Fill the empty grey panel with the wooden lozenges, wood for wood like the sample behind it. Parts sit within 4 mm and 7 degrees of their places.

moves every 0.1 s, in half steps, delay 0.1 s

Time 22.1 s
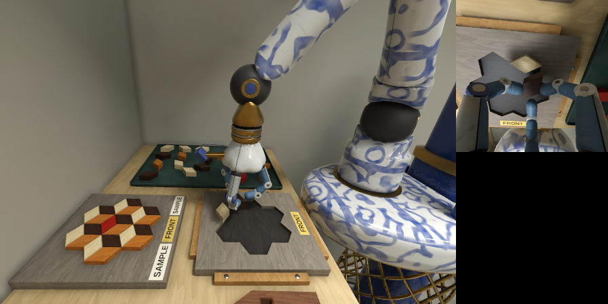C524 R513572350501600500540500592026t500476633i519512633m485508630e569451348

R496512502493496502500
R497514503496498502500
R499514502
R500512500
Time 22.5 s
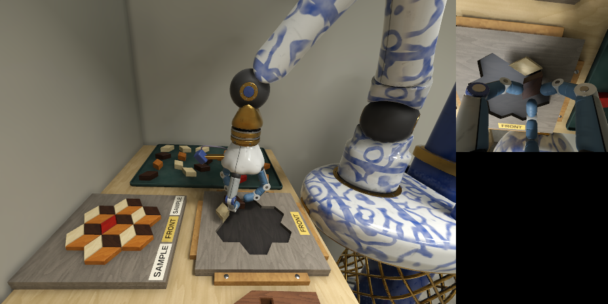C524 R513575350500600497539503592026t500476633i519512633m485508630e567452349

R500512500
R500512500
R500512500
R499510502
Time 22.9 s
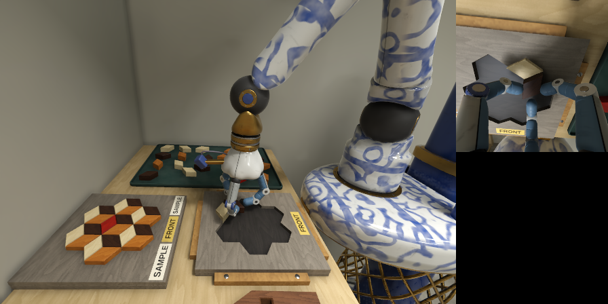C524 R513577350500600497539503592026t500476633i519512633m485508630e565453348

R497508503
hold
hold
hold
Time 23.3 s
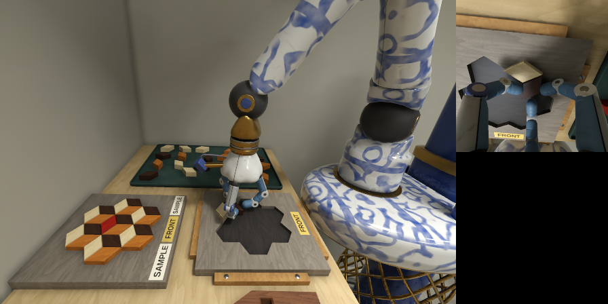C524 R513579350499600497539503592026t500476633i519512633m485508630e564454348

Rt500502499i499497499
Rt500501500i499500500
Rt500499500i501501500m499501500
Rt500498500i502501500m498501500
Rt500497500i503501500m497502500
Rt500497500i503501500m497502500
Rt500495500i505502500m492504501
Rt500497500m493504502
Rm494504502
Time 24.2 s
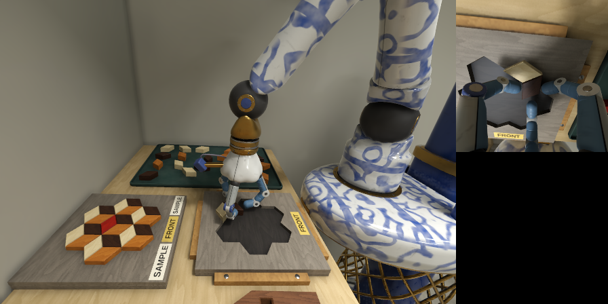C524 R512579350499600497539503592034t500472633i522514633m481511630e564454348

hold
R500490500m498501501
R499474502
R495462509500498500500
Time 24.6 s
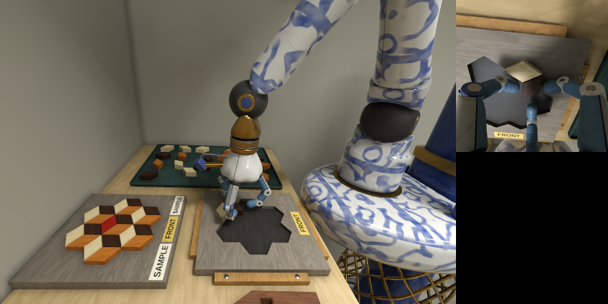C524 R512578350499600497539503592042t500470633i525515633m476514632e565453348

R490458525500496503500m499501500
R482466550502494504500
R474482577503490505500
R464494595506486505500
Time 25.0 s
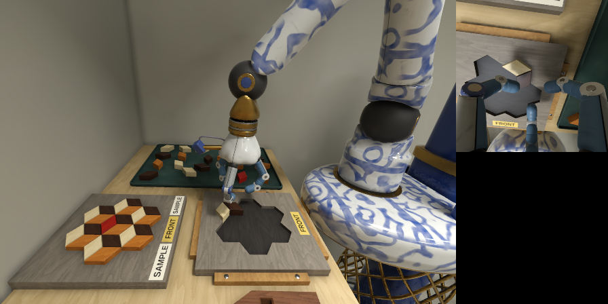C524 R509570358497600498535503594043t500470633i525515633m474515633e568450354

R460498606508484506500
R457500612508484509500
R459500614508484509500
R460500612508484509500
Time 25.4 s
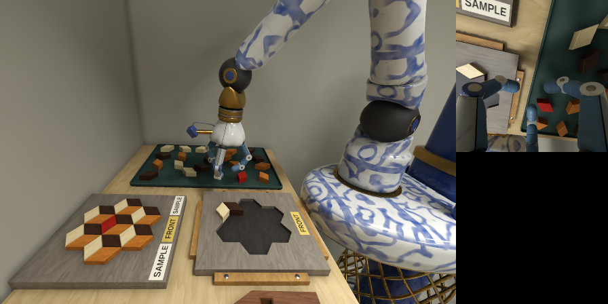C524 R501569379492600501525501597043t500470633i525515633m474515633e562452359

R459500611508484509500
R459500611508486509500
R457500612509486508500
R460504612511484509500
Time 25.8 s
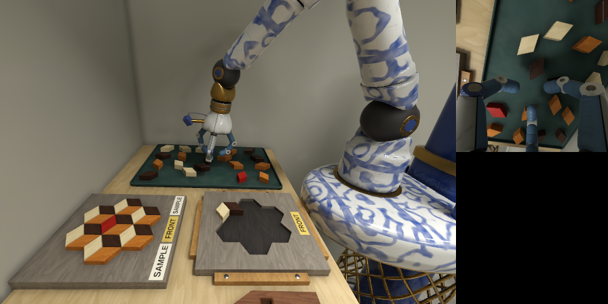C524 R492570404486599505513497599043t500470633i525515633m474515633e554455369

R460508612511484509500
R461514605509486508500
R464520592508488506500
R472520572506490508500
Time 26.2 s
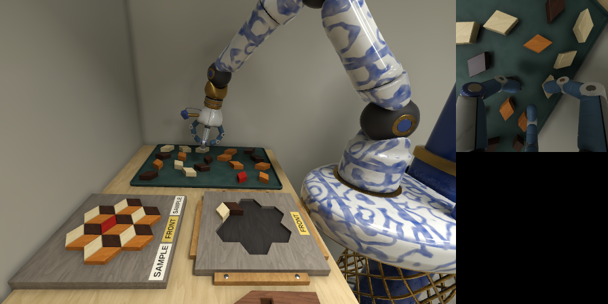C524 R483571428480598510502490600043t500470633i525515633m474515633e545462381

R482514547505492507500
R491508524
hold
R499500502
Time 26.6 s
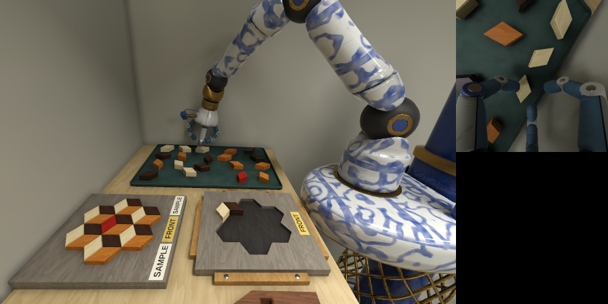C524 R478575440476596511496487599043t500470633i525515633m474515633e542466389

R500500500
hold
R500506497
R498514496503504500500
R497520497
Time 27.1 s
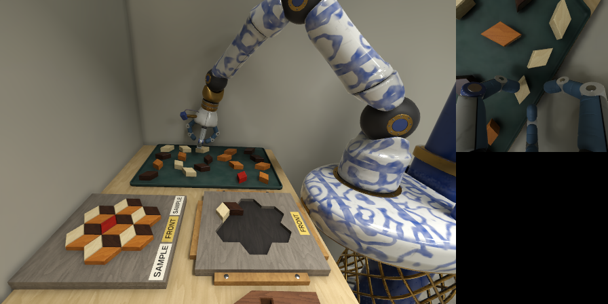C524 R478576440476596512497487599043t500470633i525515633m474515633e541467388

R497520497
R500514500
R501506498
hold
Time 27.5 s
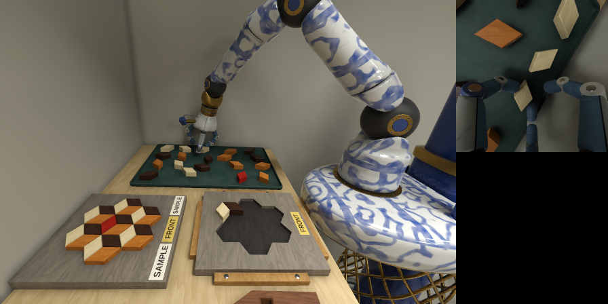C524 R478579440476596513498486599043t500470633i525515633m474515633e539469389

R500500500
hold
Rt500506500i496497500m504497500
hold
Rt500505500i496497500m504497500
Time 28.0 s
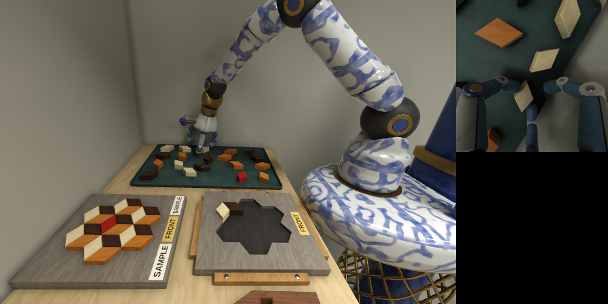C524 R478580440476596513498486599039t500473633i524514633m476514633e539469389

Rt500504500i495497500m504498500
Rm505498500
Rt500499499i498499499m502499499
Rt500501497i497498497m504497497
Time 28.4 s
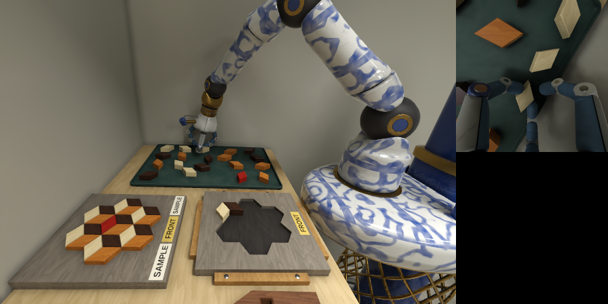C524 R478580440476596513498486599030t500477634i519511633m480513633e539469389

hold
R500490500t500504498i496498498m504496498
R500474500t500504499
R501460498m503496499
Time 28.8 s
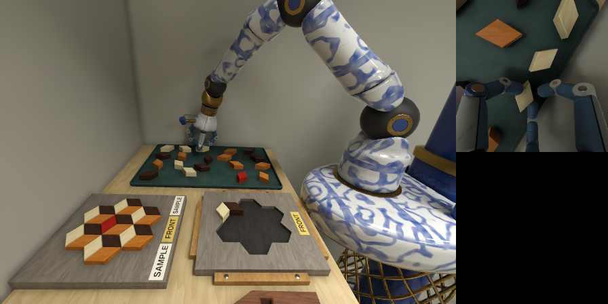C524 R478578440476596513498486599027t500476632i515509630m481512632e540468389

R501454496498498499500
R508462481500492497500m503495498
R516476459500482497500
R527486429498470496500
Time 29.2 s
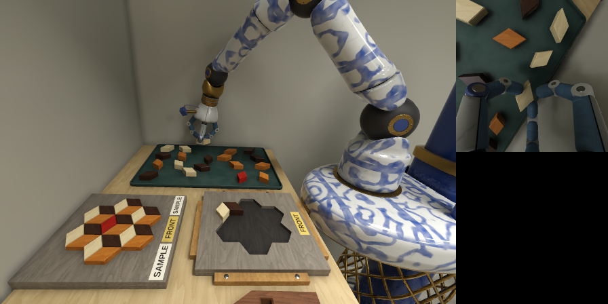C524 R479570436477596512494486599026t500477633i514508630m481512633e544464386

R539494405499460494500
R545498387498452493500
R547498379498448493500
R549500377497446495500
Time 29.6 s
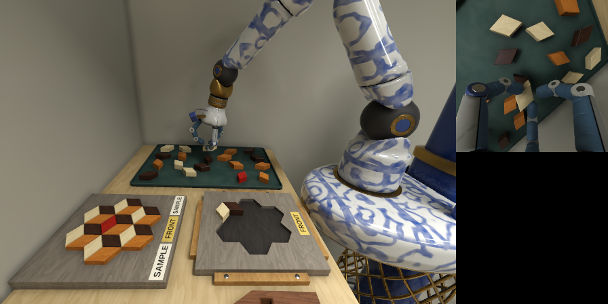C524 R488568415477597504462488592026t500476633i514508630m481512633e553456381

R549500377497446497500
R549500377496446499500
R550500376496446499500
R548500374497444500500m503494497
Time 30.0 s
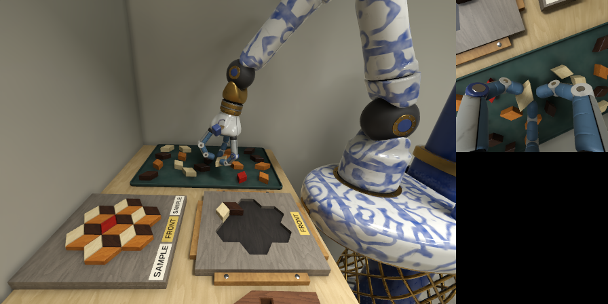C524 R500568384479597492425489566026t500476633i514508630m481512633e567448375

R547504376496446502500
R546508383495450503500
R542510395495454503500
R531510417495464503500
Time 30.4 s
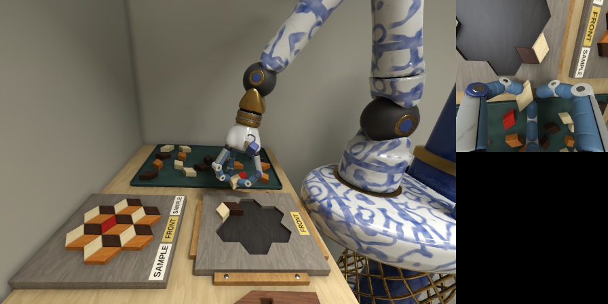C524 R509570361481597484408488537026t500476633i514508630m480512633e572446372

R521510445496476502500
R511506470497488500500
R504502488
hold
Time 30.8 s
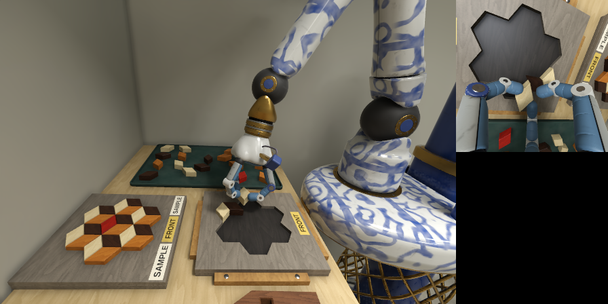C524 R513571351482596480403487523026t500476633i514508630m480512633e573446371

hold
R500504500499490502500
R502510501500482503500
R502514501500488503500
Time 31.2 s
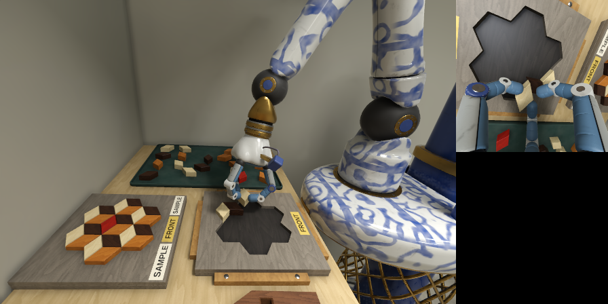C524 R514573350483596478402486516026t500476633i514508630m480512633e571447372

R500514500
R500514500
R500512500
R500512500e489504494
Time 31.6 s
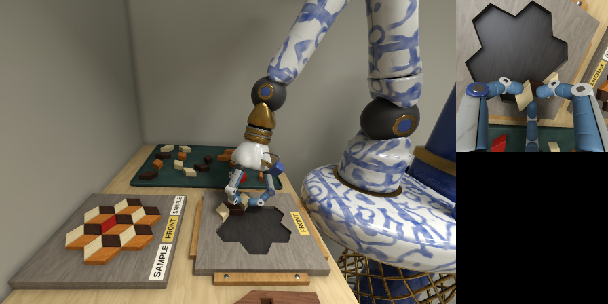C524 R514575350482596478402485514026t500476633i514508630m480512633e569447372

R500512500
R497510500
R496506502
R496502502
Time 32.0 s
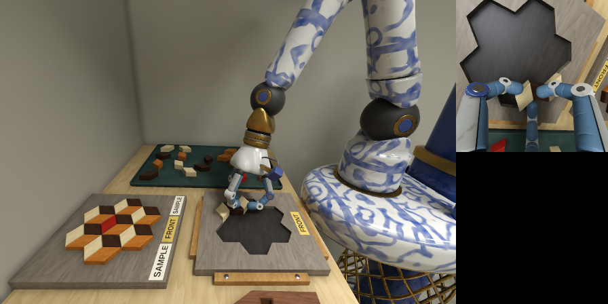C524 R513578350482596478402485514026t500476633i514508630m480512633e567448372

hold
hold
Rt500503499m502496498
Rt500501499m501499499
Rt500499500m499500500
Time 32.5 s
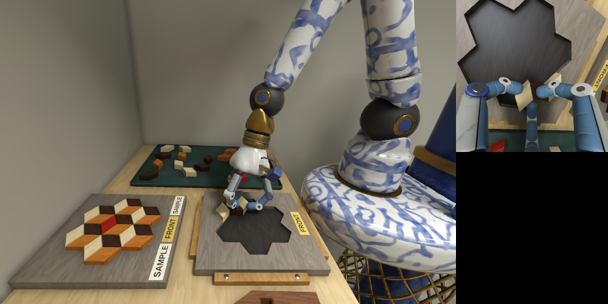C524 R513578351482596478402485515026t500476633i514508630m480511633e566449372

Ri501501500m499501500
Rt500498500i502501500m498501500
Rt500497500i503502500m497502500
Rt500494500i507504501m495503500
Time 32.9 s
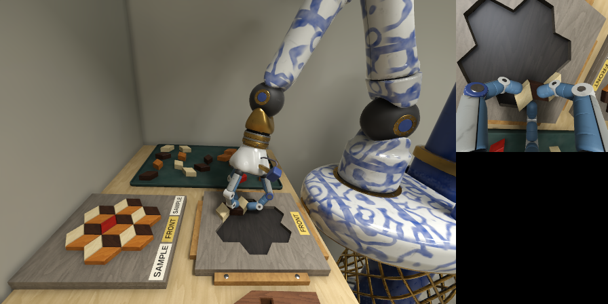C524 R513578351482596478402485515030t500474633i515509630m479512632e566449372

Rt500496500i509505502
Rt500498500
Ri505503502
R500498500t500501500
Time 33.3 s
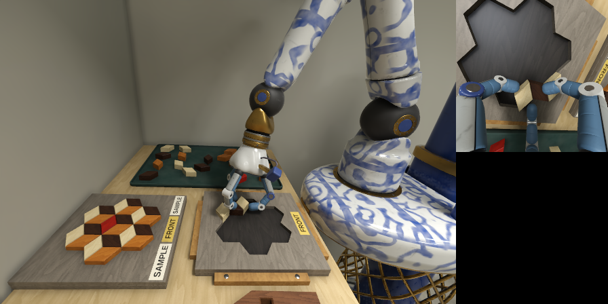C524 R513578351482596478402485515042t500470633i523514632m475515633e566449372

R500486500
R497472503
R489466514501506498500
R474468528501514496500
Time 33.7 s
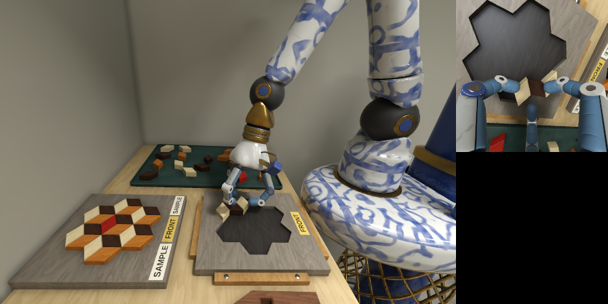C524 R512574351482596478402485515042t500470633i525515633m474515633e569448371

R455478549500524490500
R439490569500534487500
R429498581501540486500
R424498587503544487500
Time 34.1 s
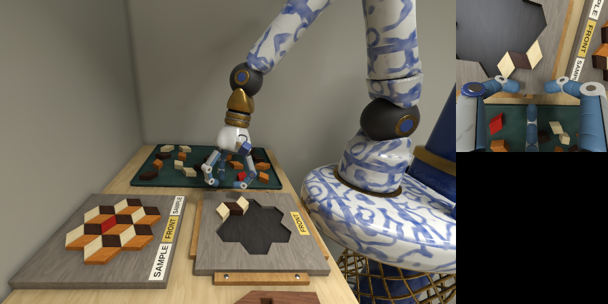C524 R499570366487597482408495539042t500471633i525515633m474515633e563450372

R421498588504544488500
R422500589504546488500
R421502590504546488500
R419500589503546490500
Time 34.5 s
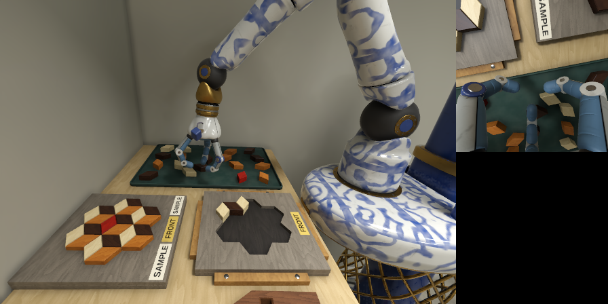C524 R484570383491599488424501565042t500471633i525515633m474515633e553456373

R421500588505546491500
R422500589506546492500
R421506590508546494500
R421512588508544494500
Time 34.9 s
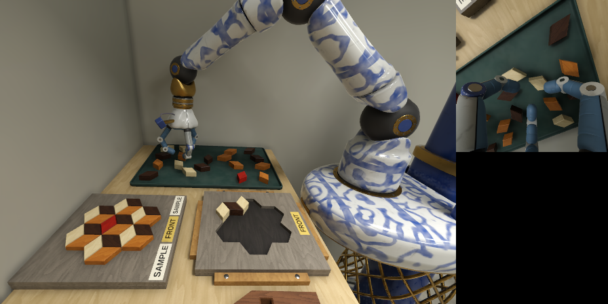C524 R467570403496600493451504587042t500471633i525515633m474515633e537469377

R428516578508540494500
R437520567507536495500
R456518547506526499500
R473514530503514503500
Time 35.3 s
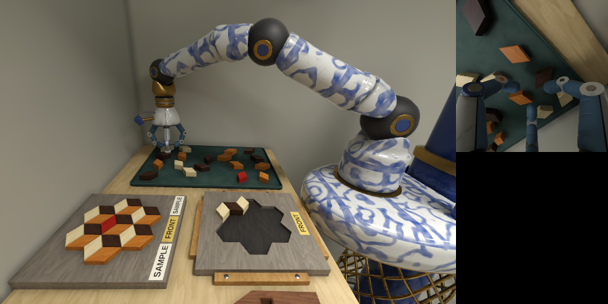C524 R452573419501600499478501598042t500471633i525515633m474515633e524489385

R487506513502506501500
hold
hold
hold
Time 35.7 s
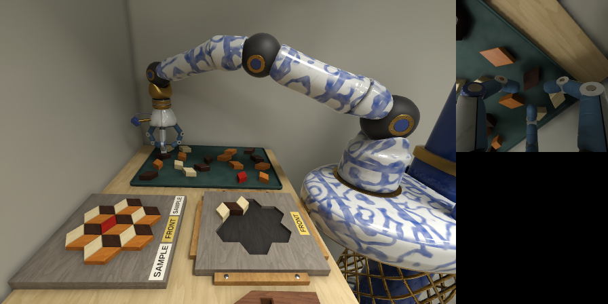C524 R450575422501600500482500598042t500471633i525515633m474515633e521496388

hold
R503512500499500502500
R503524500
R503526500
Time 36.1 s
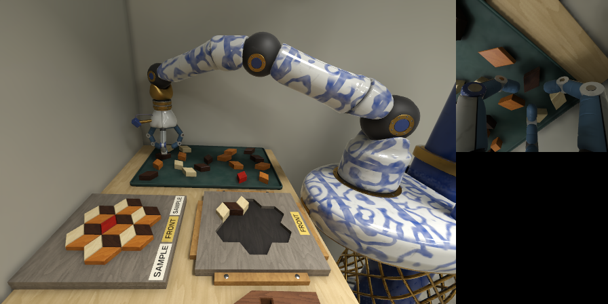C524 R450577422500600500482500598042t500471633i525515633m474515633e521496388

R500522500
hold
R502504501
hold
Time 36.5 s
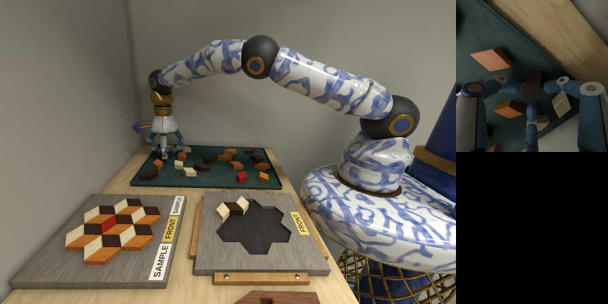C524 R450580422500600500482500598042t500471633i525515633m474515633e521497388

hold
Rt500504500i498498500m502499500
Rt500506500i496497500m504498500
hold
Rt500504500i496498500m504497500
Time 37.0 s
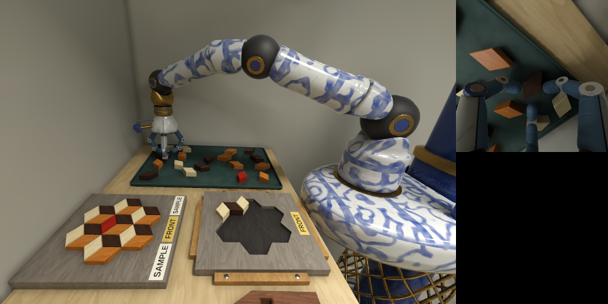C524 R450580422500600500482500598036t500475633i523513633m477514633e521497388

Rt500503500i496498500m504497500
Rt500500499i499500500m504498500
Ri498498498m502499498
Rt500501498i496497497m503499498
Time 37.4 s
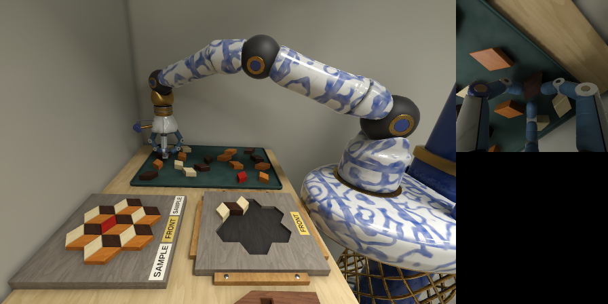C524 R450580422500600500482500598030t500477633i520512633m481511633e521497388

R500496500m502499498
R500482500t500504499i496497499m503499499
R500466500500502500500m502499499
R503458497i497495498
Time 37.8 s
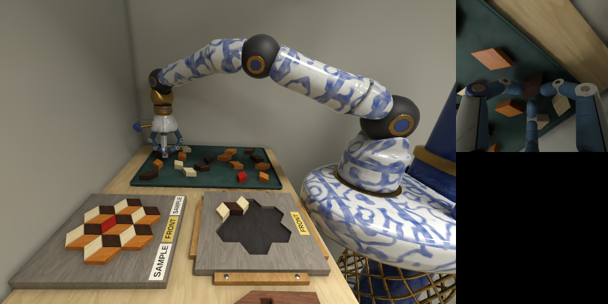C524 R450579422500600500482500598028t500476632i519512632m483510631e521496388

R508456494500502500500m501499500
R524468481500504500500t500504498
R539480465500508500500
R560490446500514500500
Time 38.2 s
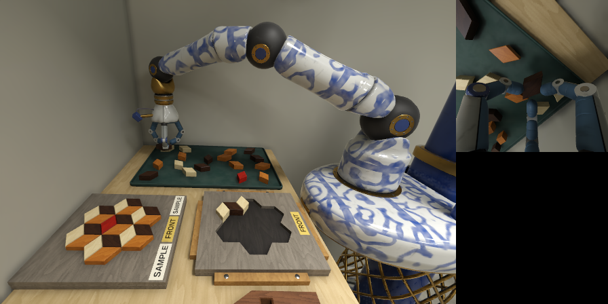C524 R454570419500600500485500599026t500477633i519512633m485509630e526486383

R577496431500518500500
R586498426501520498500
R589500423500520497500
R587500422498520499500
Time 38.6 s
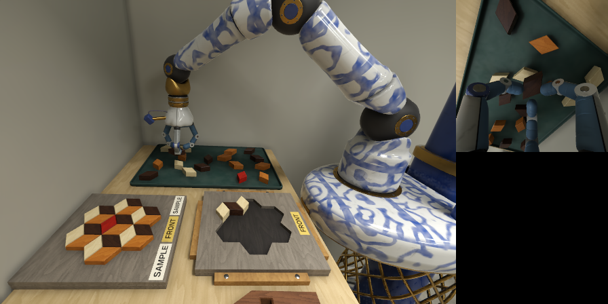C524 R469569406499600500497500600026t500477633i519512633m485509630e534472373

R589498423498520499500
R590498421500520497500i497494497
R589498420500520497500
R587498422501520498500
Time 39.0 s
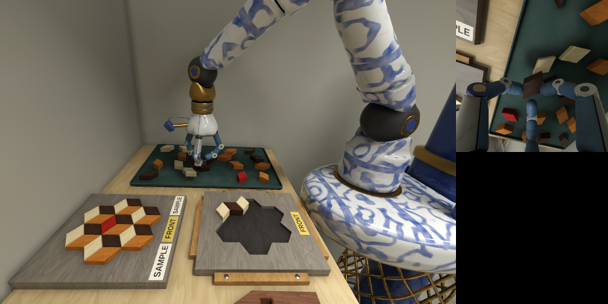C524 R491569386499600500514500599026t500477633i519512633m485509630e553457361

R589500423501522498500
R589502423500522497500
R586506423498520499500
R578508430498518499500
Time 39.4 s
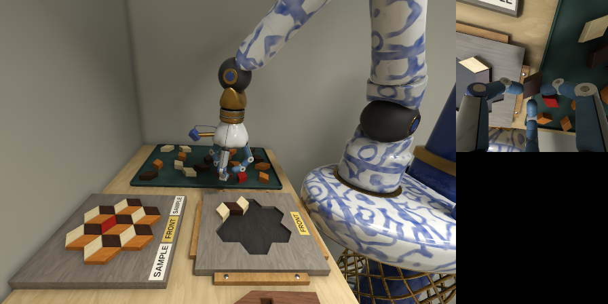C524 R508570372499600500528500596026t500477633i519512633m485509630e565451357

R567510441498516499500
R547510458500510497500
R529508474500506497500
R513504487
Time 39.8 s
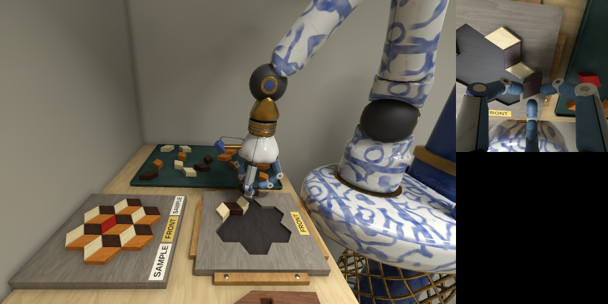C524 R523572359500600500539500592026t500477633i519512633m485509630e575447356

hold
hold
hold
R499502502496502499500
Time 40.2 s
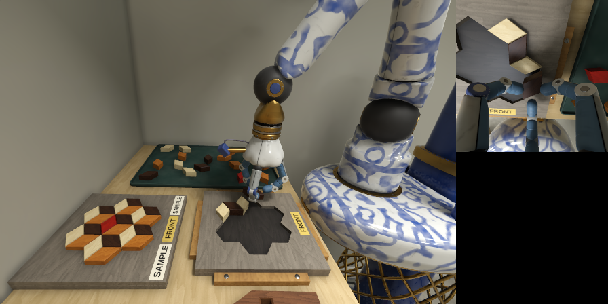C524 R525573357500600500540500592026t500477633i519512633m485509630e576447356

R497508503493504499500
R497512503
R502512501
R500512500
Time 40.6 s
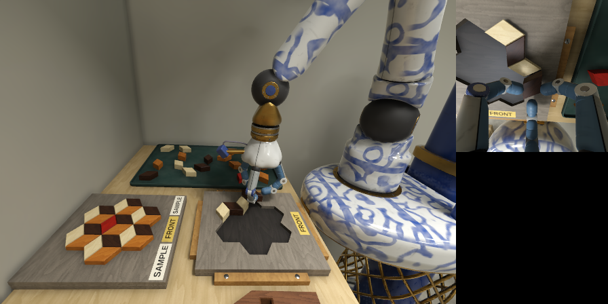C524 R524574357501600497542503591026t500477633i519512633m485509630e574448356

R497514500
R497514500
R500512500
R502510501
